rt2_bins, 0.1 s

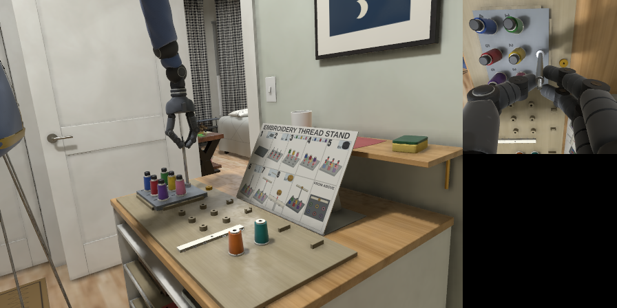R 684 95 214, -1 -1 -100, 100 5 -1, 5, tips 0 -15 176, 15 13 179, -15 12 178. Camera 344 -1099 422, 40 89 -21, 90 -42 -8

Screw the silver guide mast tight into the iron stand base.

0 127 128 128 128 128 115 251 128 126 128 128 129 127 128 126 128
